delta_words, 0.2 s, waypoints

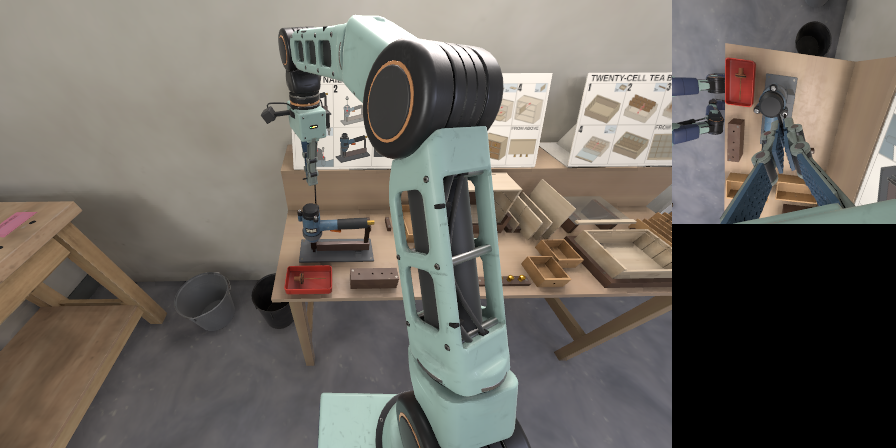R -65 360 551, 1 100 -1, -40 1 92, 3. Base. Camera 1471, 0 70 72, 100 0 0

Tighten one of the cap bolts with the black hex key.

R right 2 near 2 ccw 29 close 3 B500500500
